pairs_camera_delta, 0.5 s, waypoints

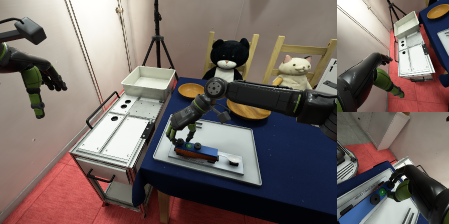R 48 103 565, 1 78 63, -98 11 -13, 31, tips 15 24 125, 24 69 126, 6 70 125, -10 41 66, -22 39 59. L -293 -34 388, 0 77 63, 12 63 -77, 96, tips 15 12 123, 21 -106 124, 4 -106 125, -13 -107 122, -28 -104 102. Base. Camera 514, 0 -77 -63

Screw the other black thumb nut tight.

R: position x=-2 y=-1 z=+0 rotation rx=-0.6 ry=-49.0 rz=-39.9 grip=-1 thumb thumb_x=+0 thumb_y=+0 thumb_z=+0 middle middle_x=+0 middle_y=-1 middle_z=+0 ring ring_x=+0 ring_y=+0 ring_z=-1 little little_x=+0 little_y=+0 little_z=+0 | L: position x=+0 y=-1 z=+0 | base forward=+0 left=+0 turn_left=+0.0
